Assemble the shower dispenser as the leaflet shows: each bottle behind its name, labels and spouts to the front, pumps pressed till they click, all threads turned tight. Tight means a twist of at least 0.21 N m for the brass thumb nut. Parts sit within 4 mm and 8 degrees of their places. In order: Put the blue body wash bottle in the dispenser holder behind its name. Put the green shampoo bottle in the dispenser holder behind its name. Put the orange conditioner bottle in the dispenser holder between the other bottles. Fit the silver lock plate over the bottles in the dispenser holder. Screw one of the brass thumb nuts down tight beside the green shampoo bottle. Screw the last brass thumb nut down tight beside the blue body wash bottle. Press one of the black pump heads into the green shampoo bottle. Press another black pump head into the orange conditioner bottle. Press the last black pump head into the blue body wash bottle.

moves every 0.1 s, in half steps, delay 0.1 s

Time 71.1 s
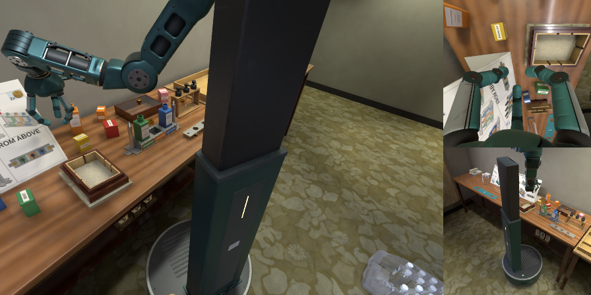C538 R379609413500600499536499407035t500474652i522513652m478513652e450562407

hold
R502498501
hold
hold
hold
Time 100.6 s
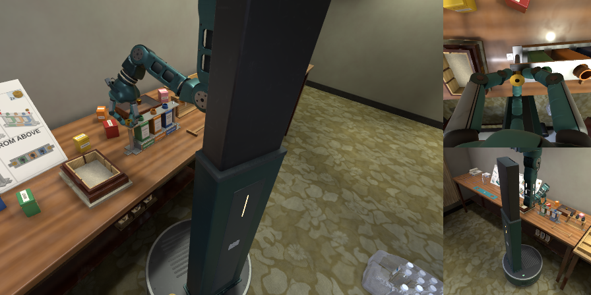C538 R426622440499600500597501523022t500482652i517510652m482510652e501574412

R500500500500572500500t500504498i495497498m505497498
R498500499500542500500t500499500i500500501m500500501
R500502500500496500500i501500500m499501500
R500502500500444500500t500498500i501501500m499501500
R502502501500408500500t500498500i502501499m498501499
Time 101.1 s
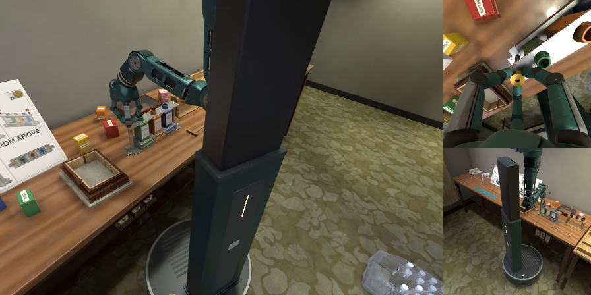C538 R426622440499600500599501486025t500481653i518511653m481511653e503574411

R500500500500390500500t500498500i503502500m498501500
R500498500500384500500t500498500i502501500m498501500
R499498502500382500500t500497500
R499498502500400500500t500505500i496498500m504498500
R499498502500438500500
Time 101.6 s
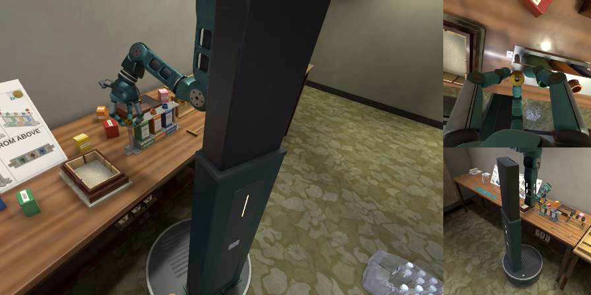C538 R426622440499600500570500571031t500477653i520512652m479512653e493575416

R502498501500474500500i496497500m505497500
Rt500503499i498499499m503498499
R503500503500516500500t500506497i494497497m507496497
R501500503498560499500t500507496i493496496m507496496
R501500503498598499500i493496496m507496496
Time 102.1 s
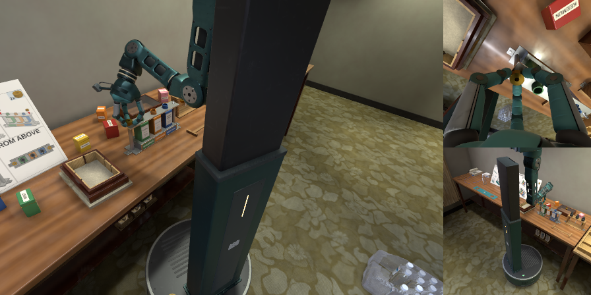C538 R426622440499600500550501586023t500480653i517510652m482510653e490575419

R501500503500614500500t500509496i493496496m508496496
R501498503502616501500i492495496m509495496
R501498503502612501500t500510495i492495496m509495495
R499498502501600503500t500507497i494496497m506496497
R499498502501566503500t500502499i498499499m502499499
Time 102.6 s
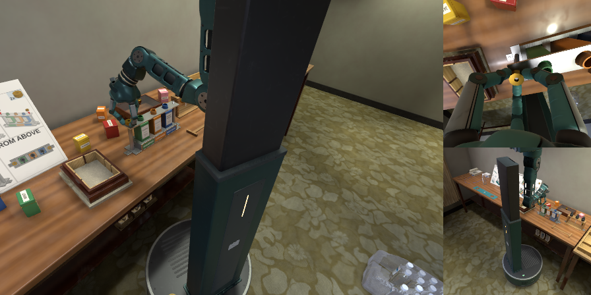C538 R426622440500600500599500511022t500480653i516509651m483510652e501574412

R501498503501522503500t500499500i501500500m499500500
R501498503500464500500t500498500i501501500
R501500503500420500500t500498500i502501500m499501500
R499500502500396500500t500498500i503502500m498501500
R498500499500386500500t500498500i502501500
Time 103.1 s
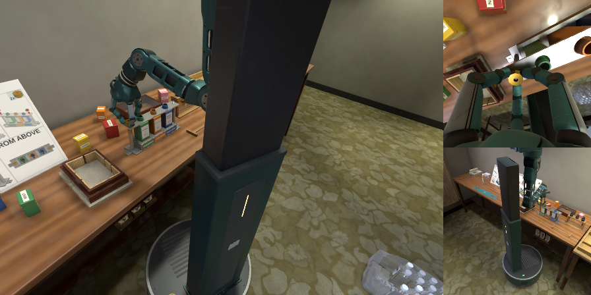C538 R426622440499600500598501519027t500477653i518510652m481511652e500575412

R497500501502382501500
R499500502500388500500t500503500i500500501m502499500
R499498502500422500500t500506500i498499501m504498500
R500498500500462500500i497498501
Rt500501499i496498500m504498500
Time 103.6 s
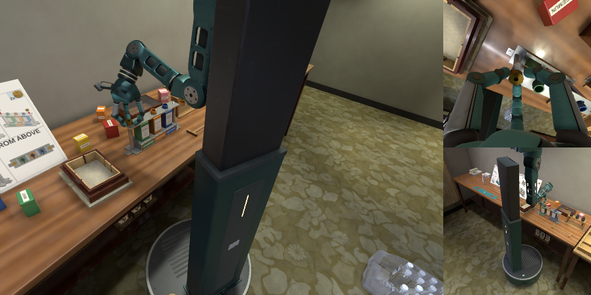C538 R426622440499600500549501587026t500478653i519511652m482510653e489574419

R502500501498502499500t500504498i497498498m503498498
R502500501498542499500t500508496i493496496m507496496
R502502501500586500500
R502500501500610500500m507496497
R502500501500616500500t500508497i493496497m508495496
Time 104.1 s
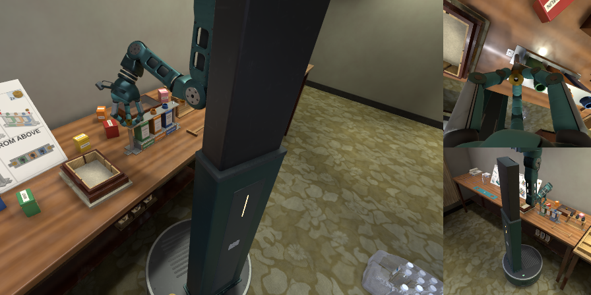C538 R426622440499600500577501564022t500479652i516509652m484509652e496575414

R500500500500614500500t500509497i492495496m509495496
R500500500502608501500i493495496m508495496
R499498502501580503500t500504498i497498498m504498498
R499498502501540503500t500499500i501500500m499500500
R499500502502486501500t500498500
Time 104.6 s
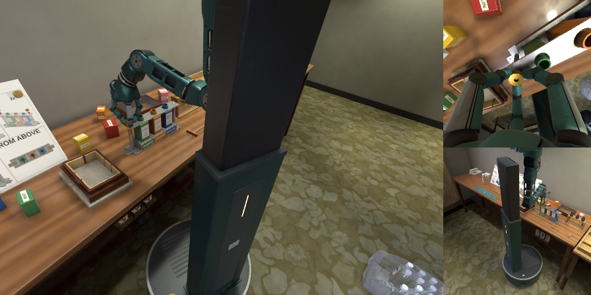C538 R426622440499600500599501483023t500479652i516510651m483510652e504574411

R500500500500434500500t500498500i502501500m499501500
R500500500500402500500t500498500i502501500m499501500
R499500502500388500500i502501500
R497500501500384500500t500499499
R497500501500384500500i501501501m499501500
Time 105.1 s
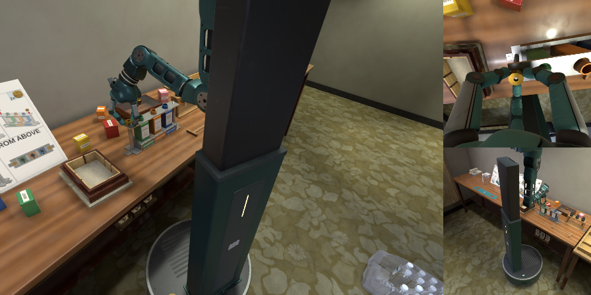C538 R426622440499600500592501540028t500476653i519511652m481511652e499575413

R498498499500406500500t500505500i497499501m504498500
R500498500500446500500t500504500
R500500500500478500500t500504500i496498500
Rt500501499i498499499m503499499
Rt500505498i494497497m506496497
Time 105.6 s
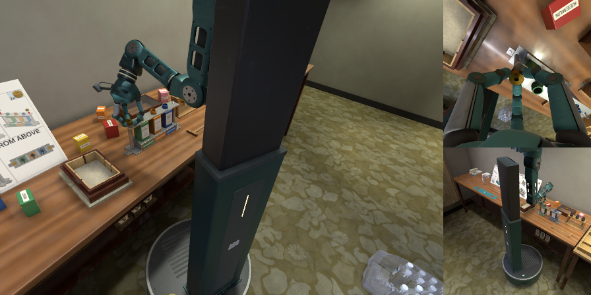C538 R426622440499600500547501588024t500478653i517510653m483510653e489574419

Ri493496496m508495496
Rt500506498i492496496
Ri493496497
Rt500506498
R500500500500526500500
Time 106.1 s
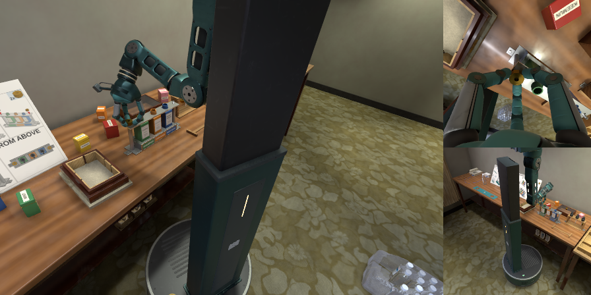C538 R426622440499600500547501588022t500479652i516509652m483510652e489574419

R499500502500570500500
R500500500500602500500
R500500500500614500500
R499500502500614500500m508495496
R499500502499610502500t500507497i492495496m509494495
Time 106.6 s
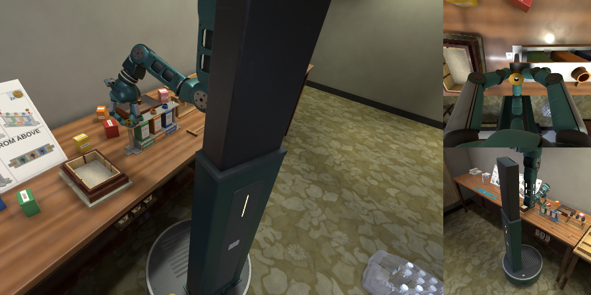C538 R426622440500600500597500525022t500479652i516509652m483510652e500575412

R499500502501592503500t500505498i495497498m506496497
R499500502501556503500t500501500i499500500m501499500
R499500504500508500500t500499500i501500500m499500500
R501500503500452500500t500498500i501501500m499501500
R501502503501412498500t500498500i502501500m499501500
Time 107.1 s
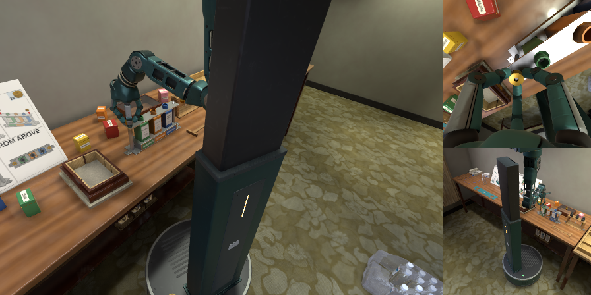C538 R426622440499600500599501488025t500478652i517510652m481511653e504574411

R499502502500392500500t500498500i503501500m499501500
R498500499500386500500t500498500
R498498499500384500500
R499498502500394500500t500504500i497498500m504498500
R499500502498430499500t500505500i496498500
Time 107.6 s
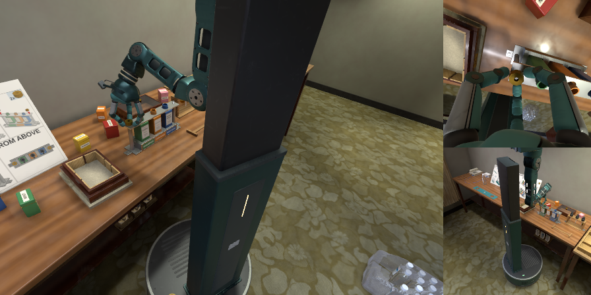C538 R426622440499600501566500575030t500475653i519511652m481511653e494575416

R500500500498468499500t500505500i496498500
R500500500500490500500t500502499i498499499m503498498
R502500501500508500500t500505497i494497496m508496495
R502500501501550498500t500506497i493496496m509495495
R502500501501592498500m508496496
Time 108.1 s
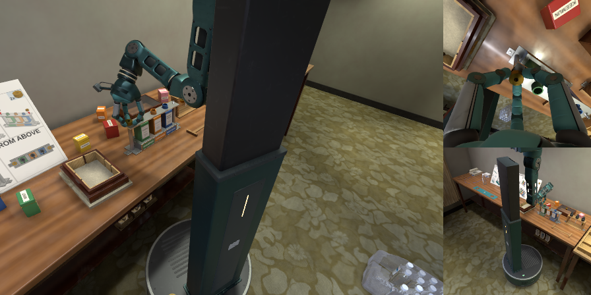C538 R426622440499600500552501585023t500478652i517510652m484509652e489574419

R501500498500612500500m507496497
R500498500499616502500t500506497i493496497m508495496
R500498500499612502500t500507497i492495496m509495496
R500500500501604503500t500506497i493496496m508495496
R498498499501570503500t500502499i498499499m503498499
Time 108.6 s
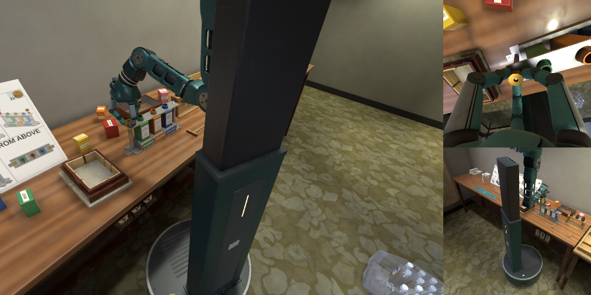C538 R426622440500600500600500504022t500479652i516509652m484509652e501574412

Rt500499500i501500500m499500500
R499500502500474500500t500498500i501501500
R499500502501426498500t500497500i502501500m499501499
R500500500501398498500
R500500500500388500500t500499500
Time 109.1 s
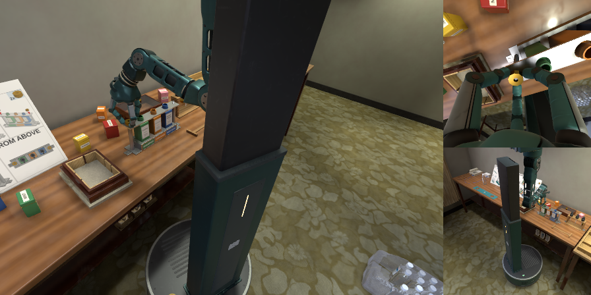C538 R426622440499600501599500515027t500476652i518510652m481511652e502574411

R500500500500384500500t500501500
R499500502500384500500t500500501i500500501m500500501
R499500502498414499500t500504501i497498501m503498501
R500500500498454499500t500504500
R501500498498484499500t500506500
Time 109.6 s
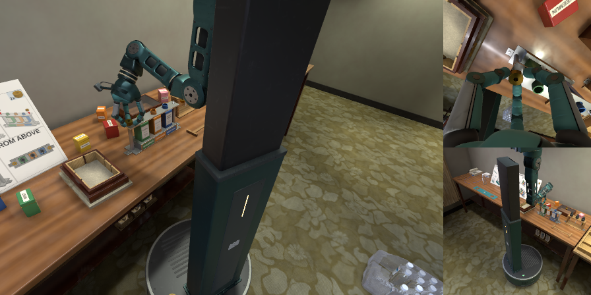C538 R426622440499600500550501586026t500477653i518510653m482510653e490575418

Rt500503498i497498498m504498498
R500500500500534500500t500506497i492496495m508495495
R500500500501578498500
R500500500500606500500i493496497
R500498500500616500500
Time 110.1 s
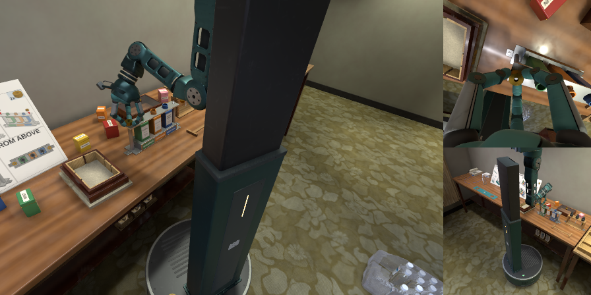C538 R426622440500600500581500559022t500479652i516509652m483510652e495575415

R500498500499614502500t500507497i493496497m509495496
R500500500501608503500t500508497i492495496m510494495
R497498501501586503500t500504499i496498498m505497498
R497498501499550502500t500499500i501500500m499500500
R499498502500498500500
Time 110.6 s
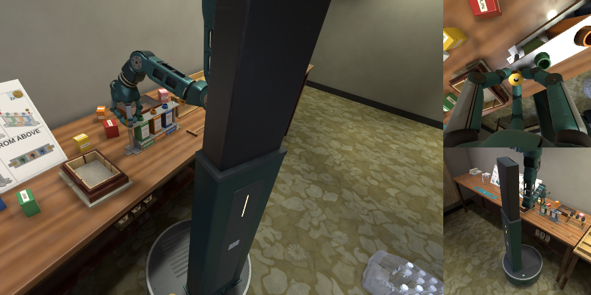C538 R426622440499600500598501482023t500479653i516509652m483510652e504574411

R499500502501442498500t500498500i501501500m499501500
R499502502501406498500t500498500i502501500m499501500
R499500502500390500500t500498500m498501500
R500500500499386502500
R500500500500384500500i502501500
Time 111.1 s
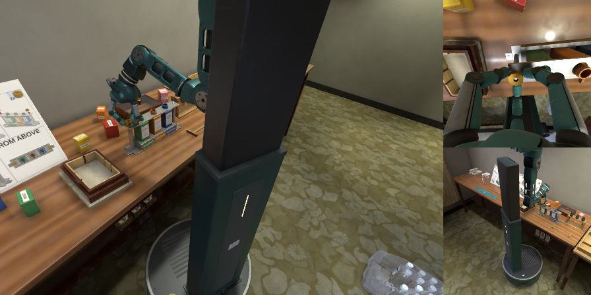C538 R426622440499600500589500546028t500476653i518510652m481511653e499575413

R498500499500400500500t500505500i497498500m504497500
R497498501500438500500
R499500502498474499500t500505500
Rt500502499i498499499m503499499
R502500501t500505497i494497497m507496496
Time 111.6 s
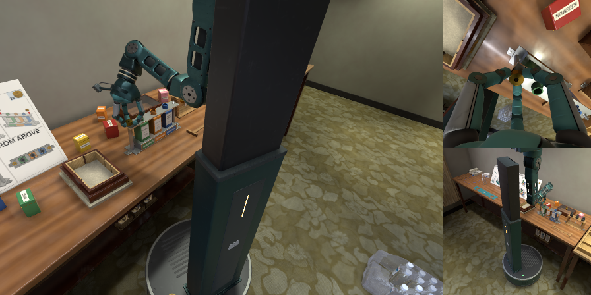C538 R426622440499600499547501588024t500478653i517510653m483510653e489574419

Rt500507496i493496496m508495495
Rt500508497i492495496m508495496
hold
Rt500508497i491495496m509495496
R502498501500516500500
R502500501500558500500t500509497
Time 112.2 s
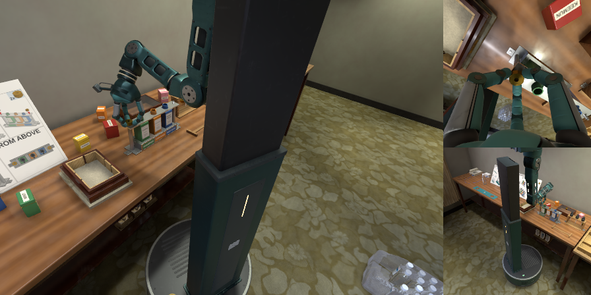C538 R426622440499600499548501588022t500479652i516509652m484509652e489574419

R502500501500598500500i490494495m510494495
R502498501500614500500t500510496m511493495
R502500501500616500500
R502500501500612500500
R500500500501600503500t500507497i493496497m508495496
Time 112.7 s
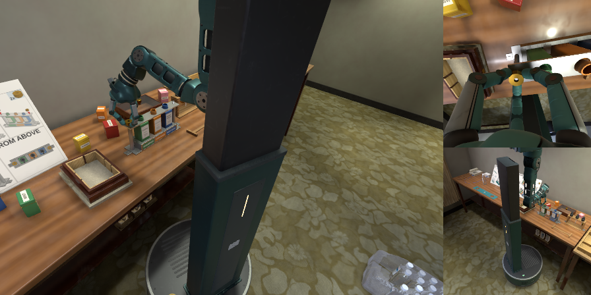C538 R426622440500600500599500510022t500480652i516509652m484510652e501574412

R500498500501564503500t500502499i498499499m502499499
R499498502502520501500t500499500i501500500m499500500
R499500502500464500500t500498500i501501500
R500500500500420500500t500498500i502501500m499501500
R500500500500394500500t500498500i502501500m499501500
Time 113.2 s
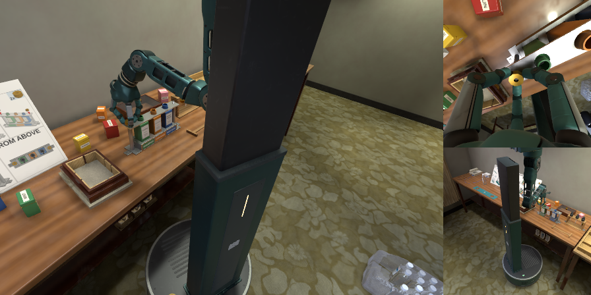C538 R426622440499600500600501500026t500477653i517510652m481511653e503574411

R499500502502386501500t500498500i502501500m498501499
R499500502502384501500t500499500i502501500
R499500502500388500500t500503500i499499501m503498500
R497498501498422499500t500506499i496498500
R497498501498462499500t500506500
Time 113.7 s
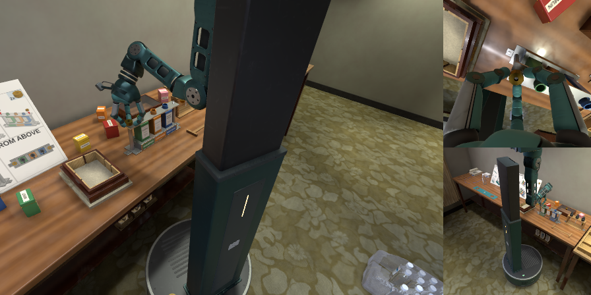C538 R426622440499600500552501586026t500478653i518510653m482510653e490575418

R500500500t500502499i498499499m502499499
R502500501500502500500t500504497i495497497m506496496
R502500501500542500500t500507496i492495495m509495494
R502500501500586500500t500506498i494496497m507496497
R500500500500610500500m505497498
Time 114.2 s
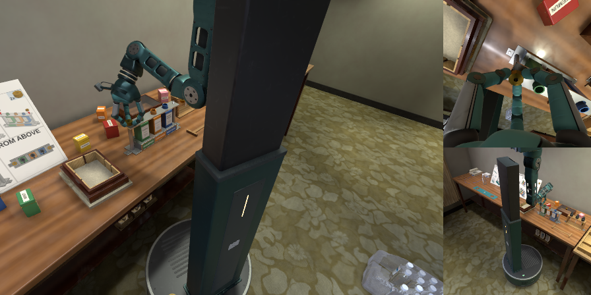C538 R426622440499600500563501578022t500479652i516509651m484509651e490575418

R500498500500614500500t500507497m507496497
R500500500500612500500i493496497m508495496
R500500500500608500500t500507497
R499498502501580503500t500503499i497498498m504498498
R497498501501540503500t500499500i501500500m499500500
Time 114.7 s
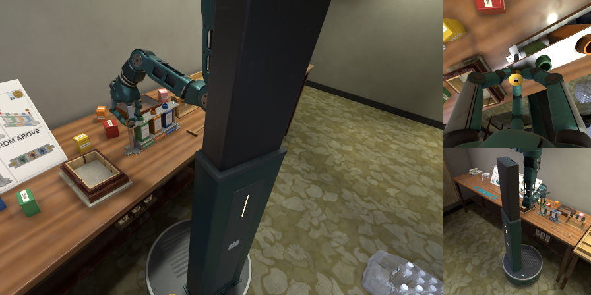C538 R426622440499600500599501486022t500479652i516509652m483510652e504574411

R499500502500486500500i501501500
R499500502500434500500t500498500i502501500m499501500
R500500500500402500500t500498500i502501500m499501500
R498500499500388500500t500498500
R498500499500384500500
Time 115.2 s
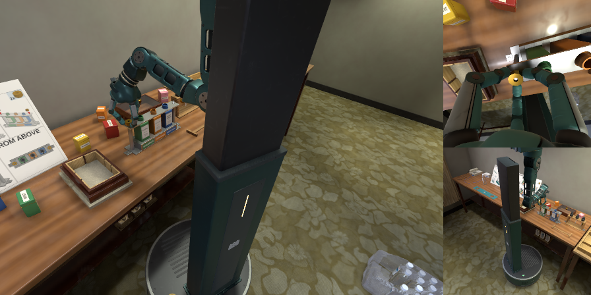C538 R426622440499600500592501540028t500476652i518510652m481511652e499575413

R499500502500384500500i501501500m499501500
R499500502500406500500t500504500i497498501m504498500
R499500502500446500500
R500500500498478499500t500504500
Rt500502499i498499499m502499499
